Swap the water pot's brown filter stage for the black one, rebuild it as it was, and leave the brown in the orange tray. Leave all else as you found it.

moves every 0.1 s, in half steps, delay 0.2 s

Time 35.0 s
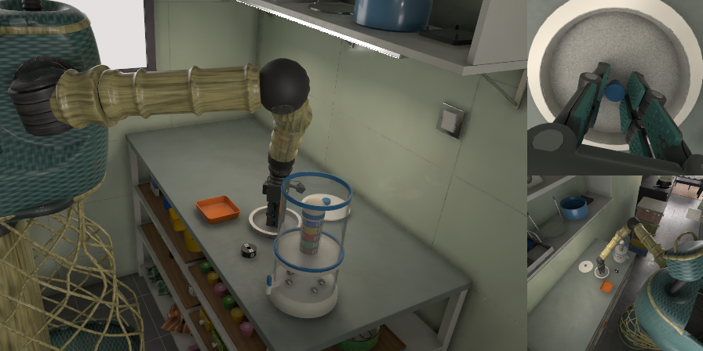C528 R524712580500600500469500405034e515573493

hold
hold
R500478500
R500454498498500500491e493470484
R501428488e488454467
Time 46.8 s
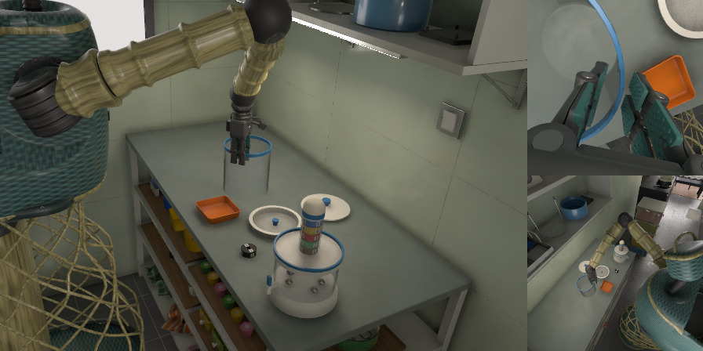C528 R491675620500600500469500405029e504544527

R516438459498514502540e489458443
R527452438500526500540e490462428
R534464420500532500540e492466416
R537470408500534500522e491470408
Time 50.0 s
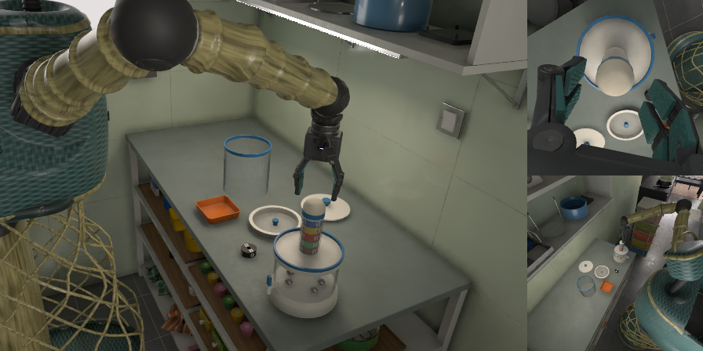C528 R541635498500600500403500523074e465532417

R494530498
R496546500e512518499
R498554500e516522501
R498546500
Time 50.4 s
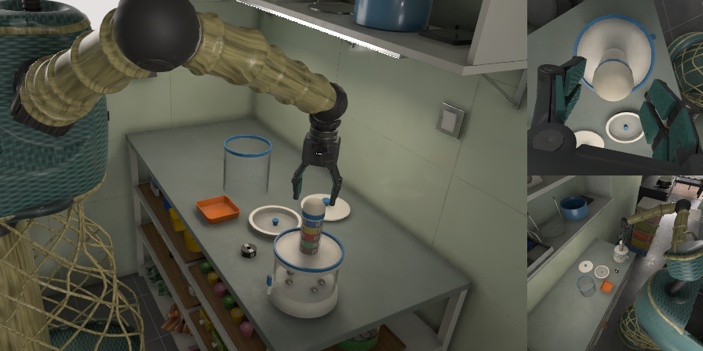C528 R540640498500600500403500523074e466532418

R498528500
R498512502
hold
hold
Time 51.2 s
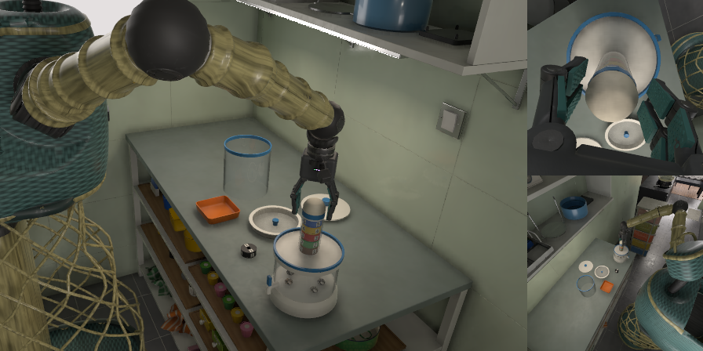C528 R540649498500600500403500523063e469535419

R496498502500500500490
R496498502500500500490
R496498502500500500490
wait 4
R496506502
R496512502500496500500
R496512502500472500500e504516492
R496512502500446500500e503524486
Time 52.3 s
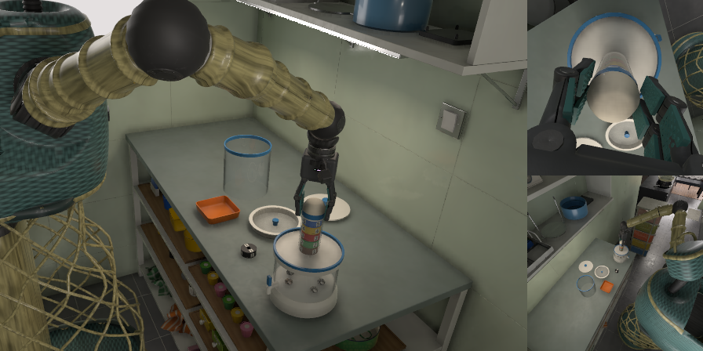C528 R540649498500600500403500524056e469535419

R496512502500420500500e503528486
R494512502500402500500e503532484
R492512504500394500500e501534482
R492512502500394502500e501532482
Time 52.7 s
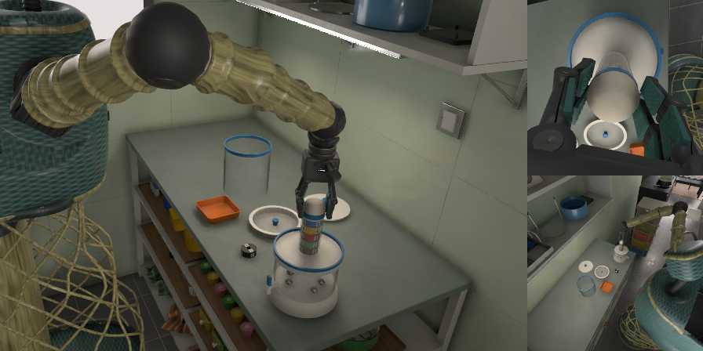C528 R541648497500600500401500488056e469538417

R492512502500394502500e501532484
R492512500500392502500e501530486
R490512501500394502500e501528486
R490512501500394502500e501526486
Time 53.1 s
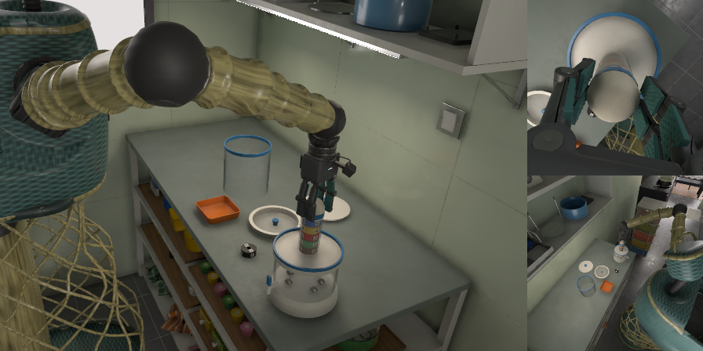C528 R541648498501600500438500422056e469544414

R492512498498394502500e501524488
R492512496498394502500e501524490
R492512496498394502500e499522490
R492512496498392502500e502522492
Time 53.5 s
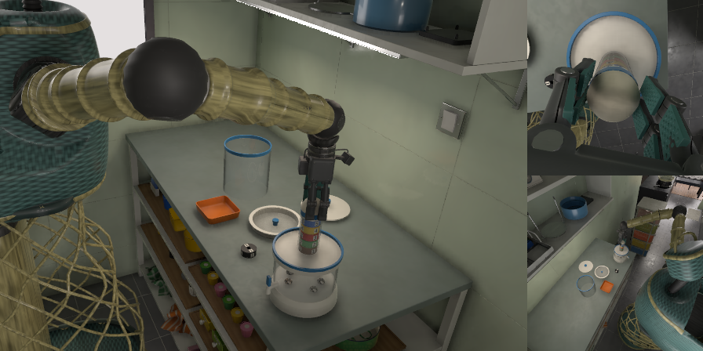C528 R541648498501600500512500401056e469549411

R494512496498392502500e502518494
R494512494498394502500e502518494
R494512494498394502500e502518494
R494512494498394502500e502516496
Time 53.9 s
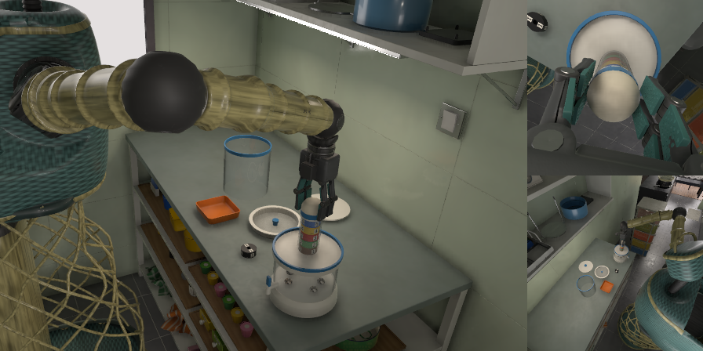C528 R540648498501600501579499438056e469553409

R496512494498394502500e502516496
R498512496496394502500e504514498
R498512494496394502500e504512498
R498510494498394502500e502514496
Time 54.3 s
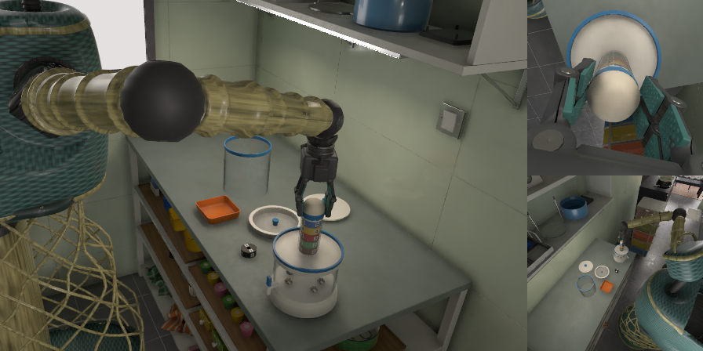C528 R540648499501600501599499512056e469556408

R498510492498394502500e502514496
R498510492498394502500e502512498
R500508494496394502500e502510498
R502508494496396502500e504510500
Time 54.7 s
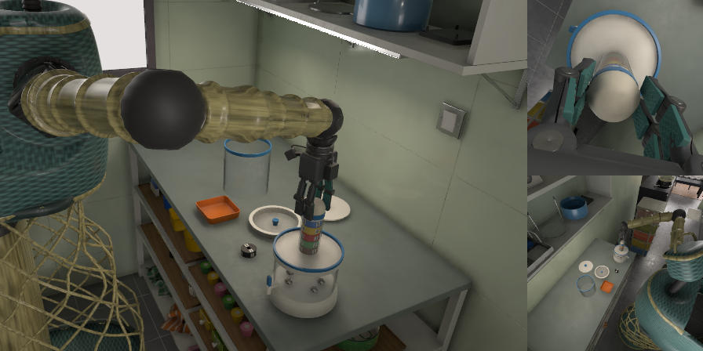C528 R540648499501600501562499579056e469558407

R502508494496398502500e504508500
R504508494496430500500
R504506496498470500500
hold
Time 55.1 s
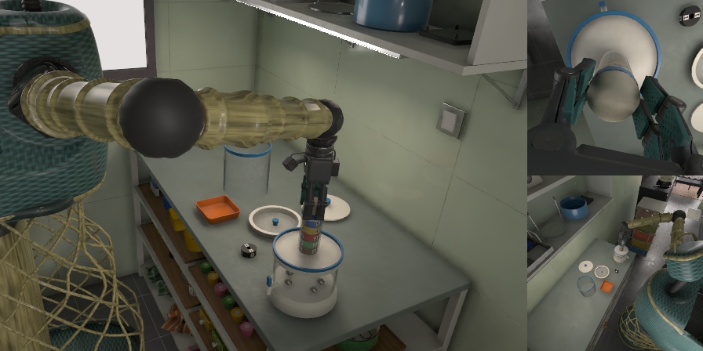C528 R539648498500600501489499599056e469560406

hold
R504506496498500500513
hold
hold
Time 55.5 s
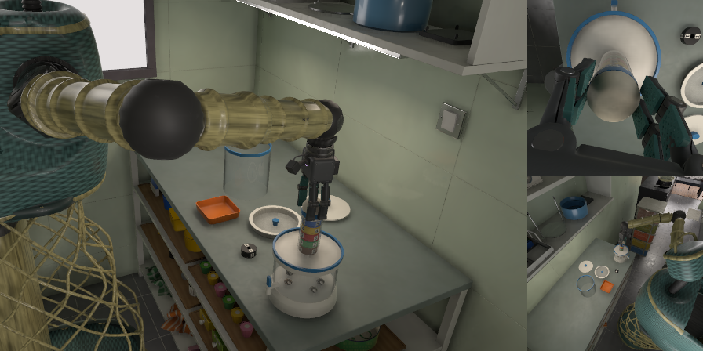C528 R539648498500600501476499597056e469561406

hold
R498498502498504500500
R498496502498536500500
R500496502500576500500
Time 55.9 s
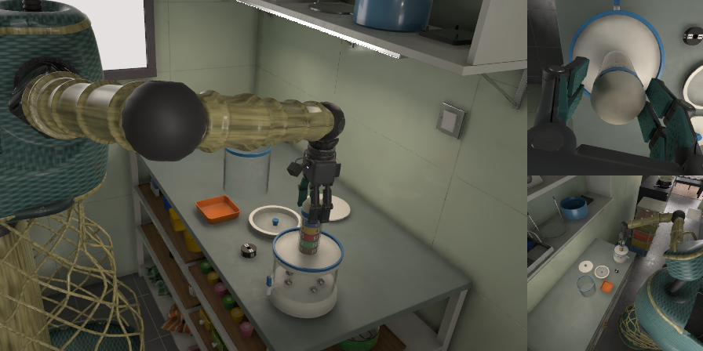C528 R540649497500600501476499597069e469561406

R500496502500598498500e498492502
R498498500500602500500
R498500500500602500500
R500498502500604500500e500492502
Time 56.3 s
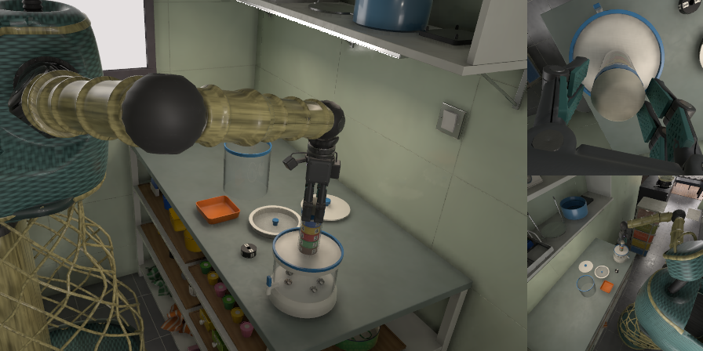C528 R540649498500600500523500597069e469559407

R498500502500604500500
R498500502500604500500
R500500502500604500500e500490504
R500498500500604500500
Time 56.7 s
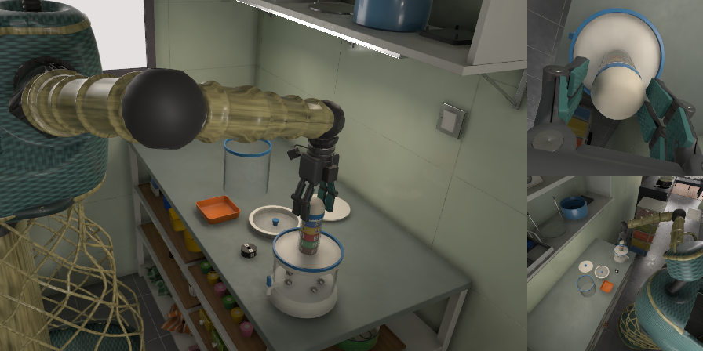C528 R540649498500600500585500553069e469557407

R498498500500604500500e500490504
R498498502500604498500
R498500502498602500500e502486508
R500500502500602500500
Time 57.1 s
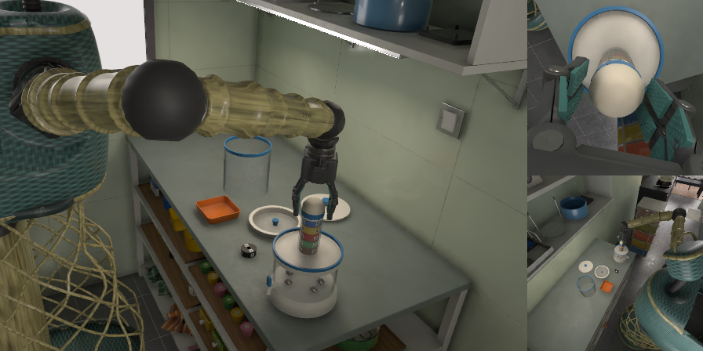C528 R540649498500600501598500479069e469554408

R500498502500604500500e500486506
R498498500500604500500
R498500500500604500500e500484508
R500500502500604500500e499462518
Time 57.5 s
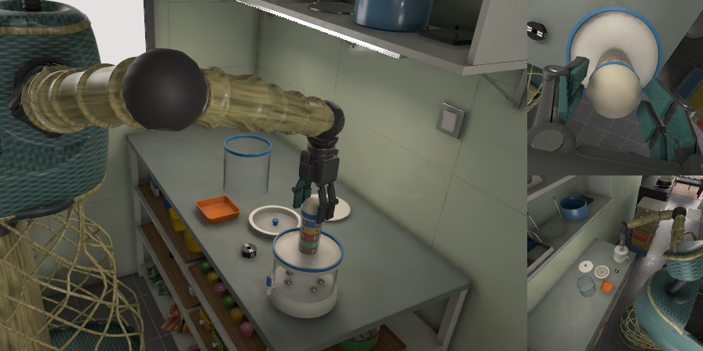C528 R540649498500600500555500416069e469551410

R500498502500604500500e499446528
R500496502500604498500
R498498500500602498500e499466520
R498498500500602500500e499472518
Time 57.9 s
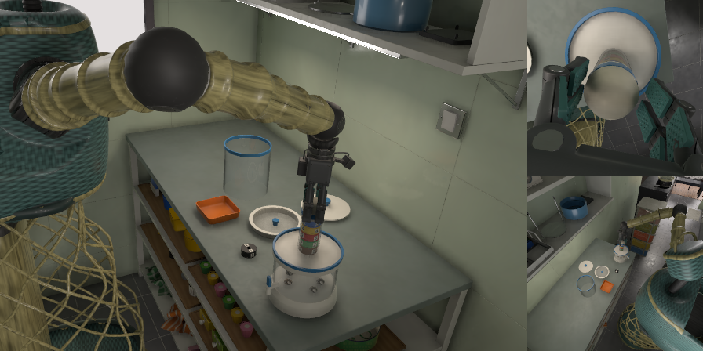C528 R540649498500600500480500402069e469543414

R500500500500604500500e501472520
R500500500500606500500
R500498502500606500460e499464524
R498496502500580500460
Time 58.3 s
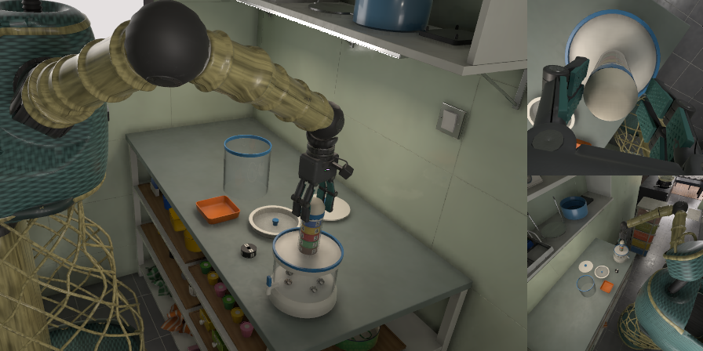C528 R540649498500600500417500444069e469536418

R498498500500536500460
R498500500500508500460
R496500500500500500490
R496500500500470500490e499514488
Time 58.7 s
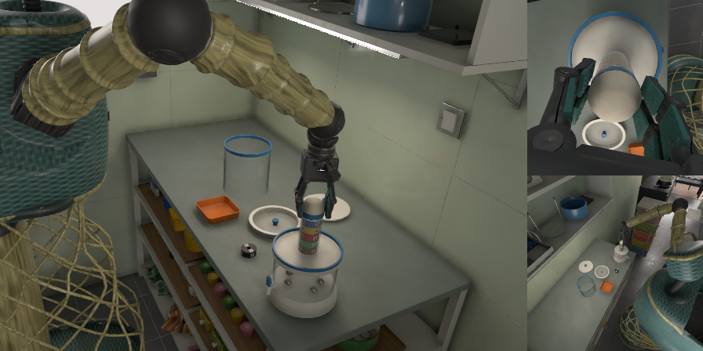C528 R540649498500600500400500497056e469531423

R496500500500426500490e499530476
R496500500500400500500e498538470
R494500500500394500500
R494500500500392500500e499536474
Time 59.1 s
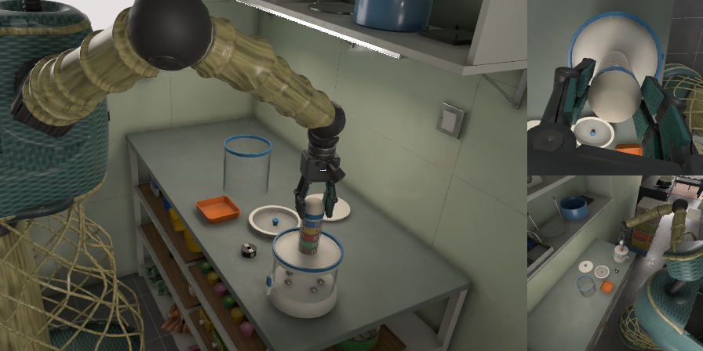C528 R540649498500600500404500473056e469533421

R494500500500392502500
R494502498498394502500e501534480
R494502498498394502500
R494502498498394502500e501542478
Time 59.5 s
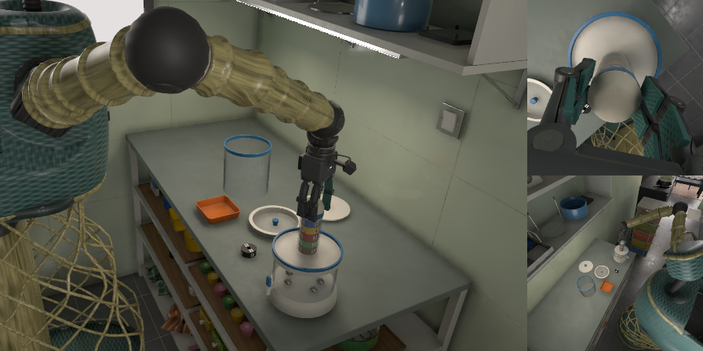C528 R540648498501600501451501413056e469540416

R494502498498394502500e503542482
R496502496498394502500e501532486
R496502498498394502500
R494502498496394500500e502516494
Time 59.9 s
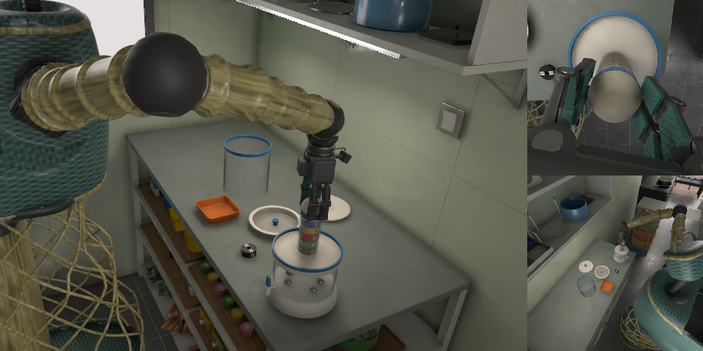C528 R540648498501600501526501403056e469548411

R496502498496392500500
R496502496498392500500e502520492
R498502496498394500500
R498502496498394500500e500518492
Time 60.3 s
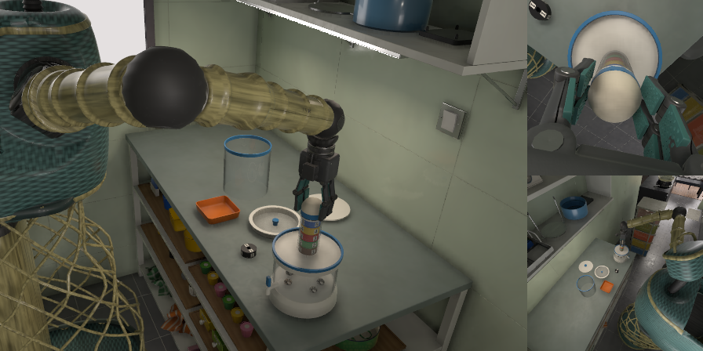C528 R540648498500600501586500449056e469551410

R498502496498394500500
R498502496498394500500
R498502496500394500500e500516494
R500502496500394500500
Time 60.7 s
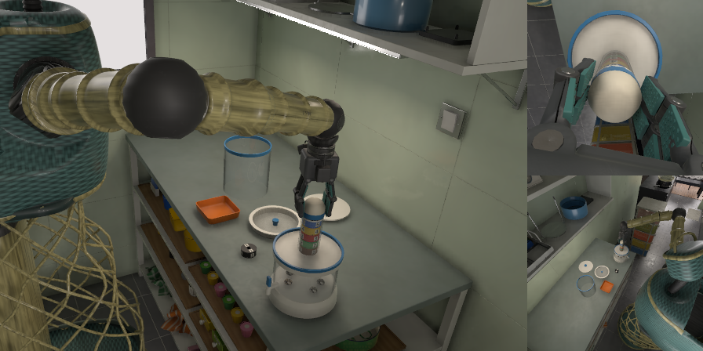C528 R540648499500600500597500524055e469554409

R500502494500394500500e500518494
R502502496498394500500
R502502496498392500500e500516494
R502502496500392500500
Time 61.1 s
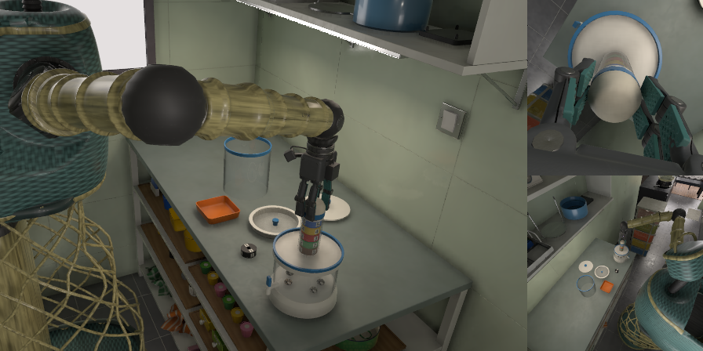C528 R540648498500600500552500585055e469557407

R502500498498414500500
R502500498498454500500
R502502500
hold
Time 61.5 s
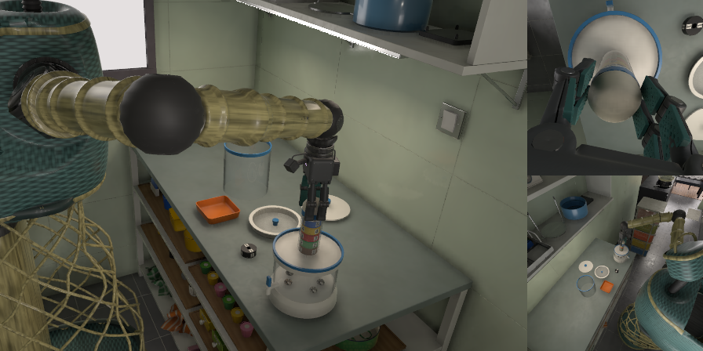C528 R539648498500600500483500598055e469559406

hold
R502502500498498500514
hold
hold
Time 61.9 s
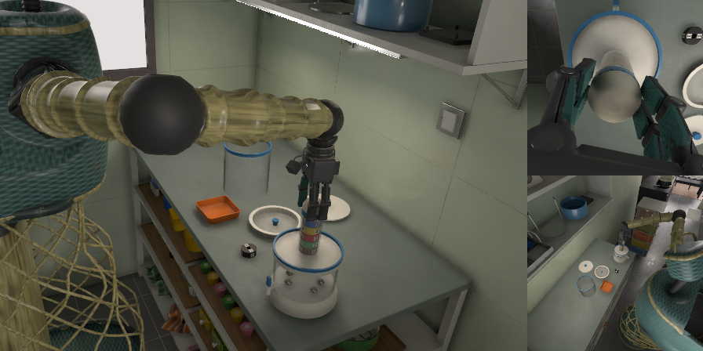C528 R539648498500600500477500597055e469559406

R498498502500500500500
R498496502500520500500
R498498500500560500500e500500500
R500498500500590500500
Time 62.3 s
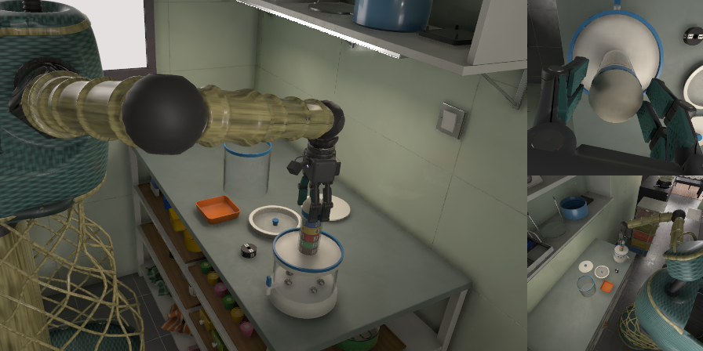C528 R540649498500600500476500597070e469559407

R500500500500602500500
R500498502500604500500e500492502
R498500502500604500500
R498500502500604498500
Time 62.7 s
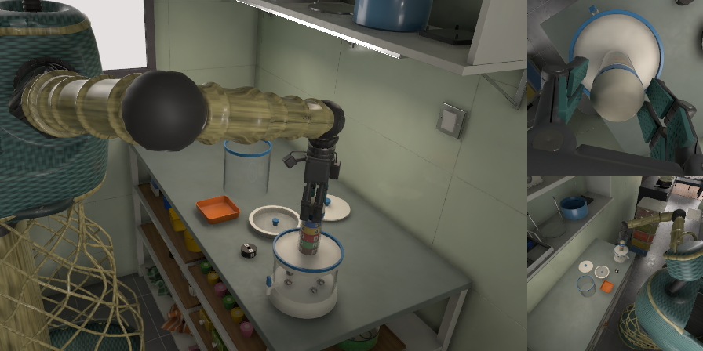C528 R540648498500600500533500594070e469557407

R500498500500604498500e500490506
R500498500500604500500
R498498502500604500500e500490504
R498498502500604500500
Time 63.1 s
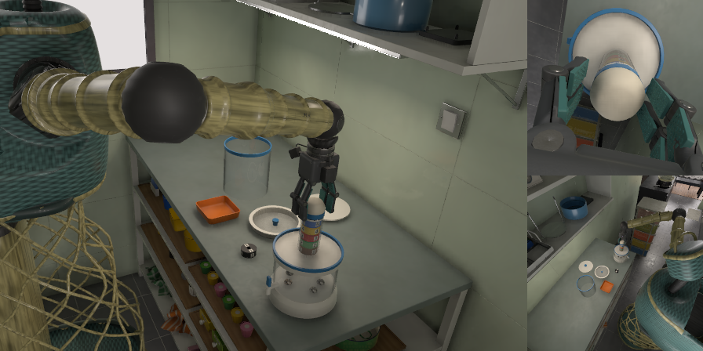C528 R540648498500600500590500543070e469555408

R498500502500602500500
R500500502500602500500e500486506
R500498500500604500500
R498500500500604500500e500486506
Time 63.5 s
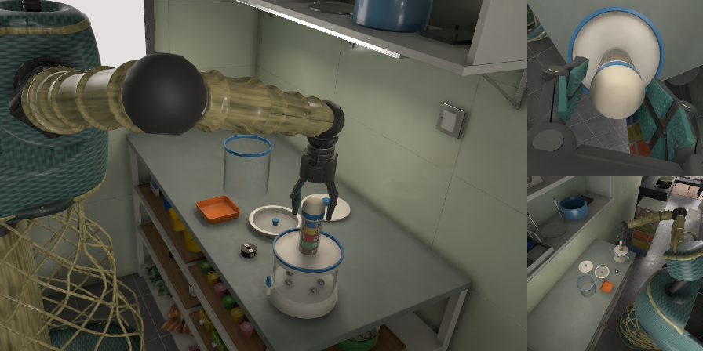C528 R540649498500600500595500468070e469552409

R500498502500604500500
R500498502500604500500e499456522
R500498502500604500500
R498498502500604498500
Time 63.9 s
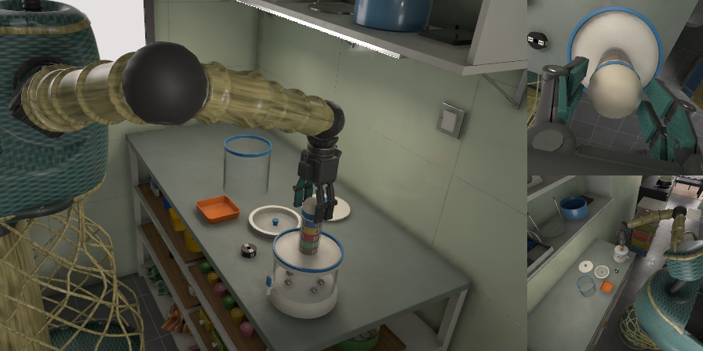C528 R540649498500600500545500410070e469549411

R498498500500602498500
R498498498500602500500e499468520
R498498500500606500500e501472520
R500498502500608500500
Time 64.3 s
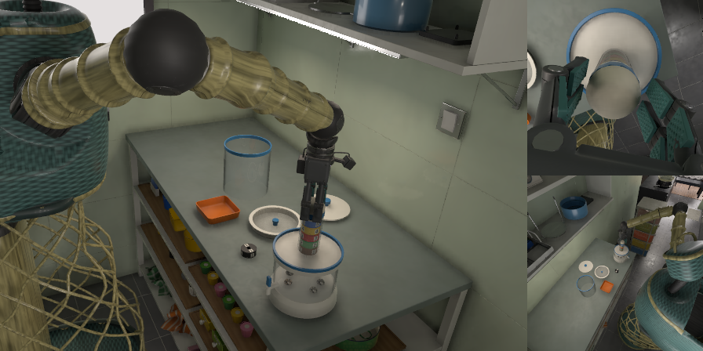C528 R540648498501600500469500405070e469539416

R500498502500608500500e501464528
R500498502500608500500
R498498500500590500460e499468526
R500498500500550500460
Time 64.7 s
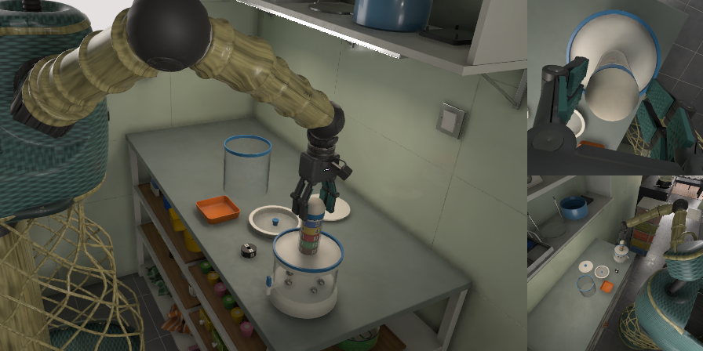C528 R540648498500600500410500456070e469532421

R498500500500514500460
R496502500500500500490
R496502500500482500490
R496502500500440500490e501526478
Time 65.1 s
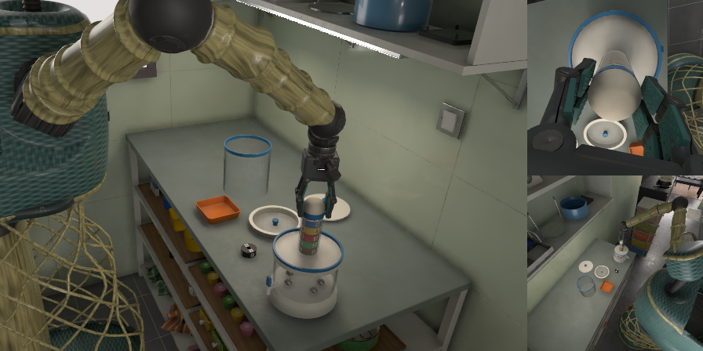C528 R540648498500600500400500497055e469527425

R496502500500404500500e500540466
R496502500500392500500e498542466
R494502500500390500500e498542470
R494502500500390502500e498540470
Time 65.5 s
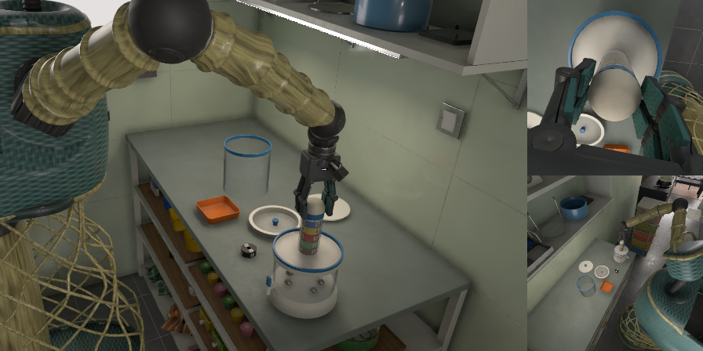C528 R540648498500600500408500460055e469531422

R494502500500392502500
R494502498498392502500e501532480
R494502498498394502500
R494502498498394502500e501530484
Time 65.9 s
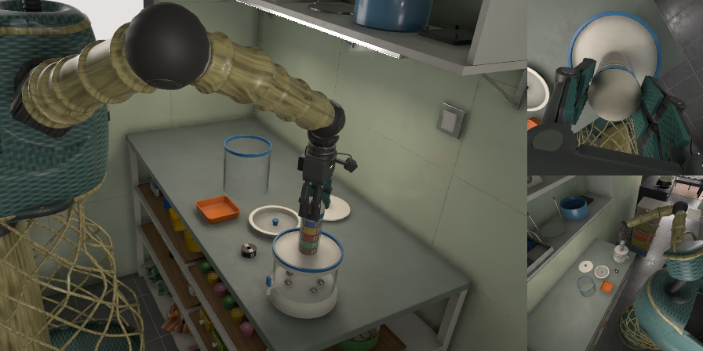C528 R541648498501600500464501407055e469538417

R494502498498394502500e503544478
R494504498498392502500
R496504498498394500500e501528488
R496504498498394500500
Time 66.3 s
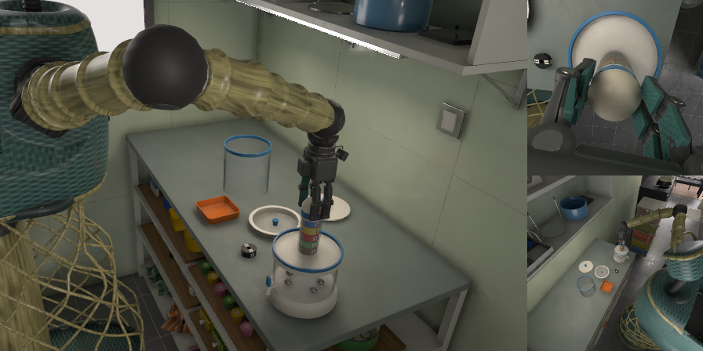C528 R540648498500600501540500408055e469546412

R496504496498394500500e499522490
R496504496498394500500
R496504496498394500500e499520490
R498504496498392500500
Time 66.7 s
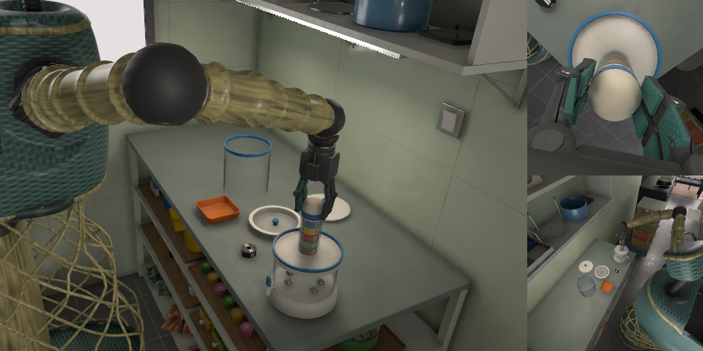C528 R540648498500600501593500463055e469551410

R498502496498392500500e500518492
R498502496498394500500
R498502494498394500500
R500502494498394500500e500516492
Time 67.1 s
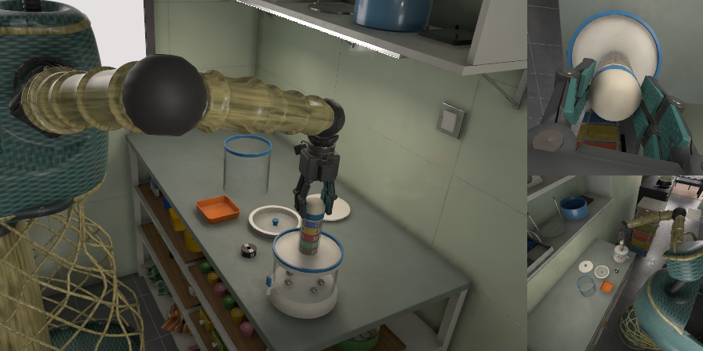C528 R540648499500600501592500539055e469554409

R500502496498394500500
R500502496498394500500
R500502496498394500500e500516494
R500502498498406500500
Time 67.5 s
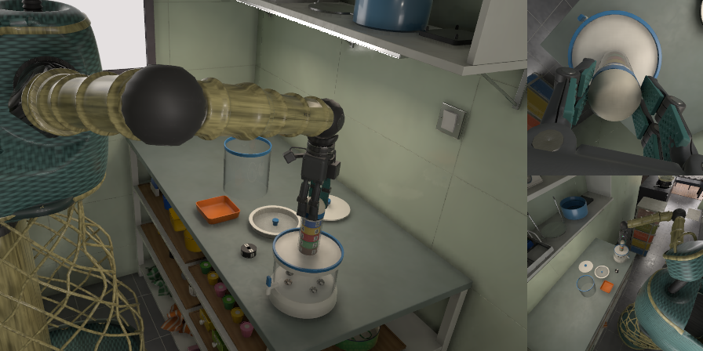C528 R540648498500600500538500592055e469556407

R500502498498446500500
R500502498498482500500
hold
hold
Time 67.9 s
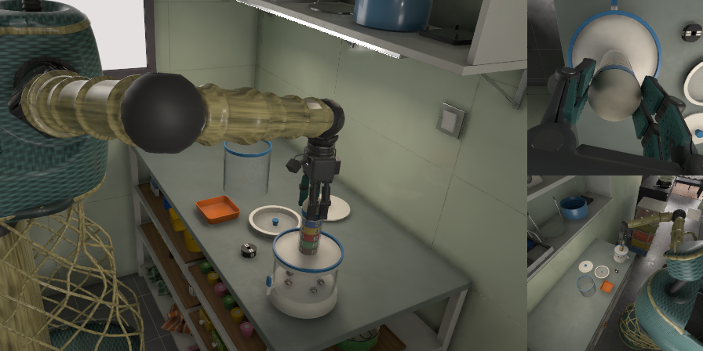C528 R540648498500600500478499598055e469558407

R500502500498498500514
hold
hold
hold
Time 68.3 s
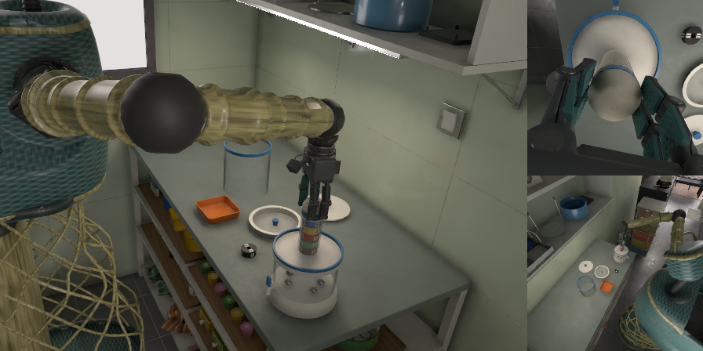C528 R540648498500600500477500597056e469559407

R498498500500512500500
R498498500500552500500
R500500500500586498500e498494500
R500498502500600498500
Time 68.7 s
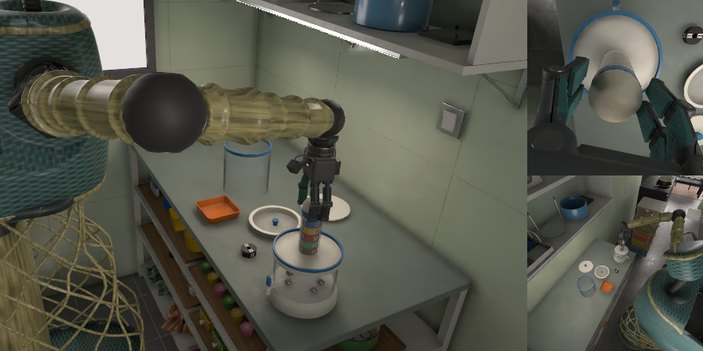C528 R540648498500600500480500598069e469558407

R498500502500604500500
R498498502500604500500e500490504
R500498502500604500500
R500500500500604500500
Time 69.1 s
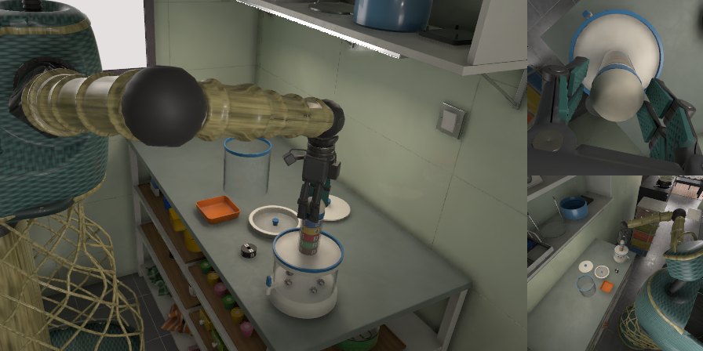C528 R540648498500600500548500588069e469556408

R500500500500604498500e500488506
R498498502500604500500
R498498502500604500500e500490504
R500498502500604500500
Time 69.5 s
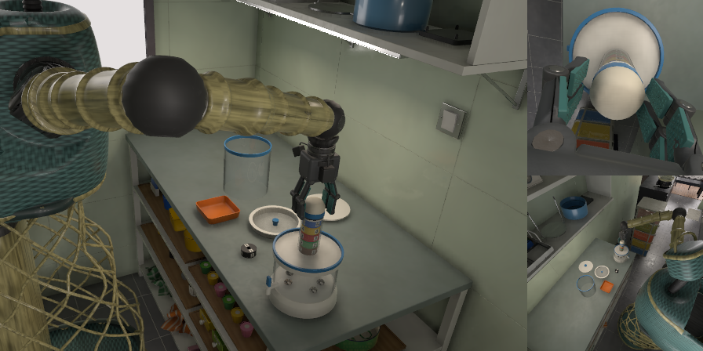C528 R540648498500600500596500529069e469553409

R500500500500602500500
R500498500500602500500e498484506
R498498502500602498500
R498500502500604498500e499450526
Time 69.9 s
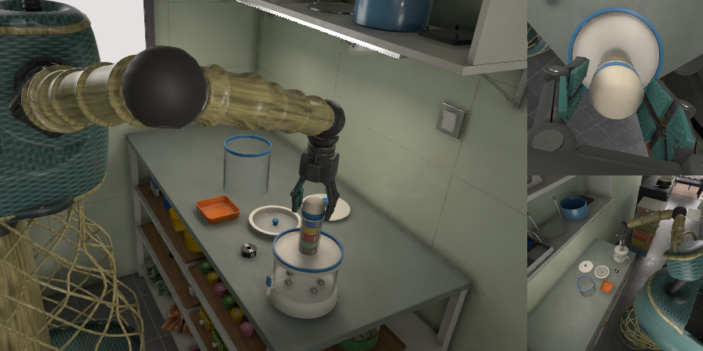C528 R540648498500600500588500453069e469550410

R498498500500604500500
R500496502500604500500
R498498502500604500500e501470520
R500500500500604500500
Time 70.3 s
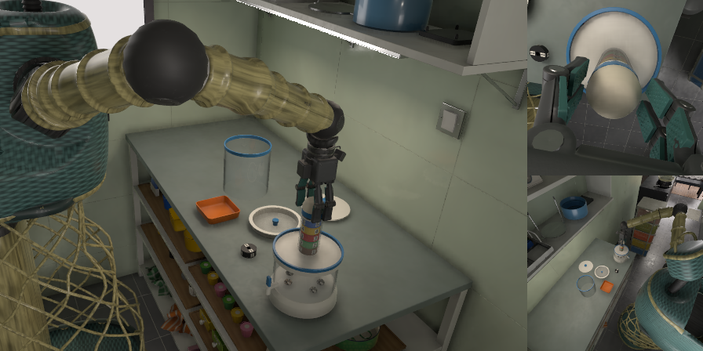C528 R540648498500600500530500405069e469542414

R500500498500602500500e499470520
R500498502500604500500e499470520
R498498502500608500500
R498498502500608498500e500460532
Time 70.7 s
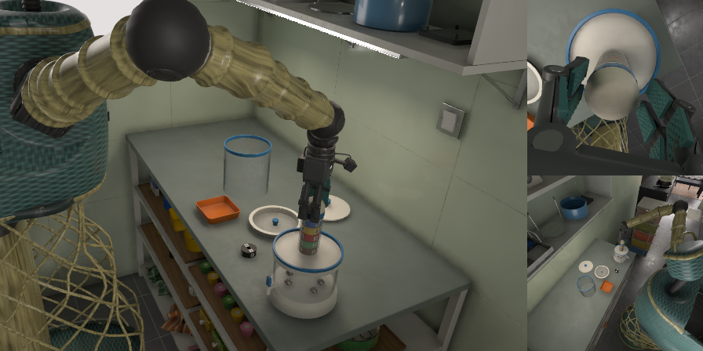C528 R540648498500600500455500411069e469535419

R498498502500608498500
R498498500500598500460e500462532
R500498500500558500460
R500500500500520500460
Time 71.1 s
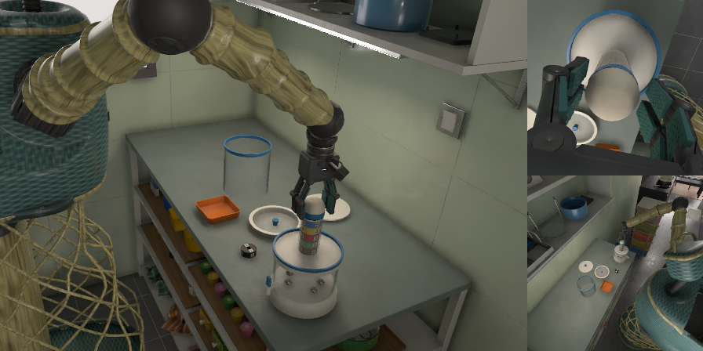C528 R540648498500600500404500471069e469526426

R498500500500502500460
R496500500500488500490
R496498500500450500490e499524478
R496496500500410500490e498540462
